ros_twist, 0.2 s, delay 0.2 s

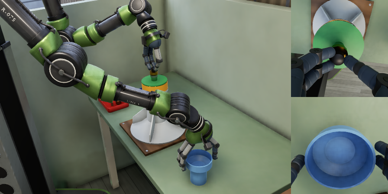R 647 -149 89, 0 0 -100, -93 -37 0, 104, tips 0 -61 145, 12 60 147, -12 60 147. L 491 161 312, 0 0 -100, 56 -83 0, 13, tips 0 15 145, 12 -15 147, -12 -15 147. Base. Camera 580 -921 759, -11 87 -47, 99 8 -8

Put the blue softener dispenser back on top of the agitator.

right_twist: {linear: {x: 0.000, y: 0.000, z: 0.000}, angular: {x: 0.00, y: 0.00, z: 0.00}}
right_gripper: {position: 0.083}
right_thumb: {thumb_x: 0.000, thumb_y: 0.060, thumb_z: 0.000}
right_index: {index_x: 0.000, index_y: -0.057, index_z: 0.000}
right_middle: {middle_x: 0.000, middle_y: -0.054, middle_z: 0.000}
left_twist: {linear: {x: 0.000, y: 0.000, z: 0.000}, angular: {x: 0.00, y: 0.00, z: 0.00}}
left_gripper: {position: 0.011}
left_thumb: {thumb_x: 0.000, thumb_y: 0.016, thumb_z: 0.001}
left_index: {index_x: 0.000, index_y: -0.015, index_z: 0.003}
left_middle: {middle_x: 0.000, middle_y: -0.021, middle_z: 0.005}
cmd_vel: {linear: {x: 0.000, y: 0.000}, angular: {z: 0.00}}
